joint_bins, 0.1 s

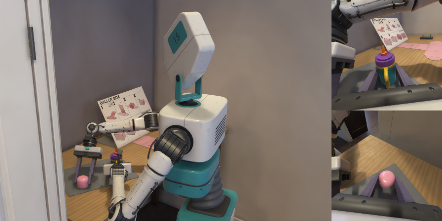R joints 64 6 -62 41 -85 76 -80, 561 40 32, -15 62 -77, 97 23 0, 54. L joints 27 18 -61 97 -151 22 3, 482 -143 55, 49 -82 -30, -86 -52 0, 58. Torso joints 367. Base. Camera -332 1264 913, 34 -88 -33, -93 -37 2

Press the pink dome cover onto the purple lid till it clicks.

129 136 129 141 128 130 138 88 128 128 128 128 128 128 128 96 128 128 128 128
